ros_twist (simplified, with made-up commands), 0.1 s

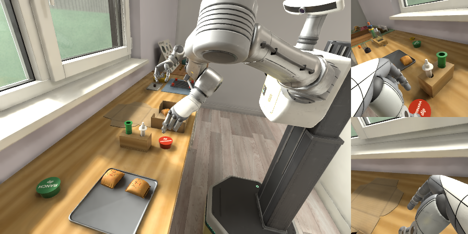R 684 -227 127, -20 68 -71, 98 10 -18, 23, tips 14 24 134, 16 78 136, 7 47 80, -11 44 71. L 518 242 96, 35 -12 -93, -36 -93 -2, 32, tips 13 -18 134, 16 -84 135, 7 -47 80, -11 -44 71. Base. Camera 400 825 468, 15 -86 -48, -98 -21 7

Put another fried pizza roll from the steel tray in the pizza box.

right_twist: {linear: {x: -0.001, y: 0.004, z: 0.002}, angular: {x: 0.00, y: 0.00, z: 0.00}}
right_gripper: {position: 0.022}
right_thumb: {thumb_x: 0.000, thumb_y: 0.000, thumb_z: 0.000}
right_index: {index_x: 0.000, index_y: 0.000, index_z: 0.000}
right_middle: {middle_x: 0.000, middle_y: 0.000, middle_z: 0.000}
right_ring: {ring_x: 0.000, ring_y: 0.000, ring_z: 0.000}
left_twist: {linear: {x: -0.011, y: 0.227, z: 0.002}, angular: {x: -0.09, y: -0.32, z: 0.24}}
left_gripper: {position: 0.032}
left_thumb: {thumb_x: 0.000, thumb_y: 0.000, thumb_z: 0.000}
left_index: {index_x: 0.000, index_y: 0.000, index_z: 0.000}
left_middle: {middle_x: 0.000, middle_y: 0.000, middle_z: 0.000}
left_ring: {ring_x: 0.000, ring_y: 0.000, ring_z: 0.000}
cmd_vel: {linear: {x: 0.000, y: 0.000}, angular: {z: 0.00}}
